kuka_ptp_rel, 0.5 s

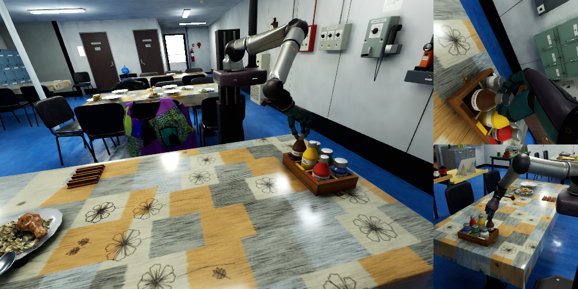R joints -36 79 -54 89 -69 -83 11, 576 130 907, 36 10 -93, -25 97 1, 23, tips 16 25 124, 24 64 125, 7 63 126, -10 43 56, -22 42 51. Torso joints 822. Base. Camera 1243 -358 1256, -88 16 -44, 21 98 -6

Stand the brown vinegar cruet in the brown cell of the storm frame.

PTP_REL {A1 -1.36, A2 -4.27, A3 -2.43, A4 2.43, A5 -2.96, A6 -1.64, A7 1.71}
GRIP(77.4)
SET_thumb({thumb_x -1.1, thumb_y -30.4, thumb_z 0.6})
SET_index({index_x -0.2, index_y 31.6, index_z 0.7})
SET_middle({middle_x -1.0, middle_y 32.1, middle_z 0.1})
SET_ring({ring_x 0.4, ring_y -2.4, ring_z 5.5})
SET_little({little_x -0.2, little_y -1.0, little_z 4.4})
